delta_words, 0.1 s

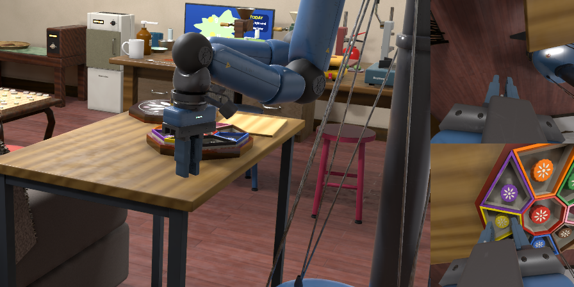R -50 428 1662, 0 100 0, 36 0 93, 39. L -34 380 1206, 0 100 0, 72 0 70, 16. Base. Camera 480, 1 26 97, 100 -5 0

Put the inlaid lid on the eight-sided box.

R left 3 up 28 away 14 L right 0 B500500500
